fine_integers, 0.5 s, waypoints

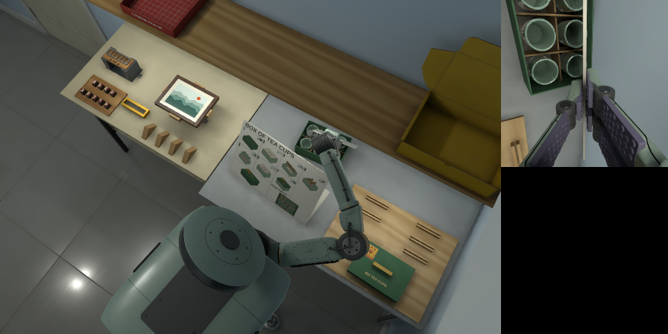R 788 52 210, 54 10 -84, 82 17 54, 2. Base. Camera 58 -269 1763, 25 30 -92, 65 -76 -7
78792,5200,21035,17049,20980,6108,208,0,0,0

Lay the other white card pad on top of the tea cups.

79274,10166,19573,16938,20954,6499,2,-1,-5,0
